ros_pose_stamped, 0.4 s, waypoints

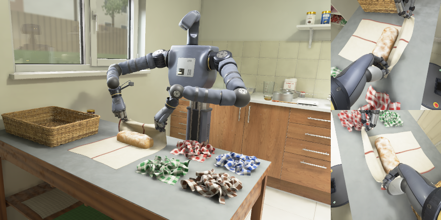R 430 -206 100, -44 0 -90, 67 67 -33, 0, tips 15 47 121, 17 57 125, 3 53 123, -10 43 56, -22 41 51. L 435 75 98, -44 0 -90, -66 67 33, 0, tips 18 -57 121, 24 -69 125, 4 -57 123, -10 -43 56, -22 -41 51. Base. Camera 1492 786 463, -81 -55 -21, -56 82 4
right_pose: {position: {x: 0.4304, y: -0.2061, z: 0.1000}, orientation: {x: -0.397, y: -0.890, z: 0.092, w: 0.205}}
right_gripper: {position: 0.0000}
right_thumb: {thumb_x: 0.0154, thumb_y: 0.0470, thumb_z: 0.1211}
right_index: {index_x: 0.0172, index_y: 0.0575, index_z: 0.1251}
right_middle: {middle_x: 0.0035, middle_y: 0.0534, middle_z: 0.1232}
right_ring: {ring_x: -0.0097, ring_y: 0.0431, ring_z: 0.0559}
right_little: {little_x: -0.0218, little_y: 0.0415, little_z: 0.0511}
left_pose: {position: {x: 0.4352, y: 0.0754, z: 0.0978}, orientation: {x: 0.394, y: -0.891, z: -0.093, w: 0.206}}
left_gripper: {position: 0.0000}
left_thumb: {thumb_x: 0.0177, thumb_y: -0.0566, thumb_z: 0.1209}
left_index: {index_x: 0.0241, index_y: -0.0685, index_z: 0.1245}
left_middle: {middle_x: 0.0041, middle_y: -0.0571, middle_z: 0.1231}
left_ring: {ring_x: -0.0105, ring_y: -0.0429, ring_z: 0.0558}
left_little: {little_x: -0.0218, little_y: -0.0415, little_z: 0.0508}
base: {forward: 0.0000, left: 0.0000, turn_left: 0.000}

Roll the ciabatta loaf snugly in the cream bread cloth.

right_pose: {position: {x: 0.4823, y: -0.2054, z: 0.0996}, orientation: {x: -0.384, y: -0.861, z: 0.136, w: 0.304}}
right_thumb: {thumb_x: 0.0203, thumb_y: 0.0744, thumb_z: 0.1043}
right_index: {index_x: 0.0195, index_y: 0.0382, index_z: 0.1168}
right_middle: {middle_x: 0.0051, middle_y: 0.0398, middle_z: 0.1155}
right_ring: {ring_x: -0.0098, ring_y: 0.0428, ring_z: 0.0561}
right_little: {little_x: -0.0214, little_y: 0.0418, little_z: 0.0516}
left_pose: {position: {x: 0.4869, y: 0.0750, z: 0.0967}, orientation: {x: 0.381, y: -0.863, z: -0.137, w: 0.302}}
left_thumb: {thumb_x: 0.0197, thumb_y: -0.0828, thumb_z: 0.1036}
left_index: {index_x: 0.0216, index_y: -0.0528, index_z: 0.1199}
left_middle: {middle_x: 0.0049, middle_y: -0.0456, middle_z: 0.1167}
left_ring: {ring_x: -0.0107, ring_y: -0.0433, ring_z: 0.0557}
left_little: {little_x: -0.0213, little_y: -0.0412, little_z: 0.0510}
